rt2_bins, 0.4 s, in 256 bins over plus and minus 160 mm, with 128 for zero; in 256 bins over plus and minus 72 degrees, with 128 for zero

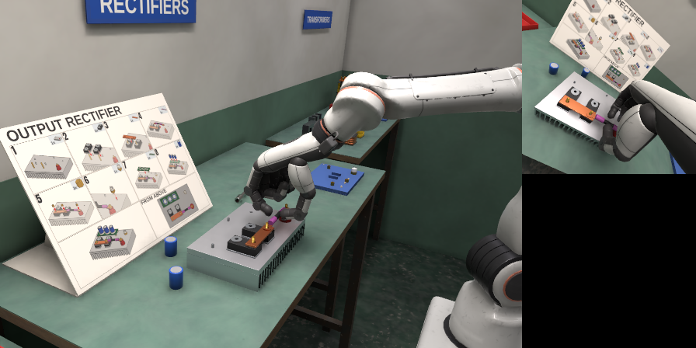R 494 213 72, 0 -1 -100, 100 1 0, 7, tips 24 47 154, 25 87 157, 9 63 103, -14 58 91, -31 56 83. Base. Camera 155 950 476, 43 -83 -36, -88 -48 6

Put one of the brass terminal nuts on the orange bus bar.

0 128 126 138 128 128 127 249 128 130 128 128 126 127 128 127 130 128 128 130 128 127 129 128 128 128
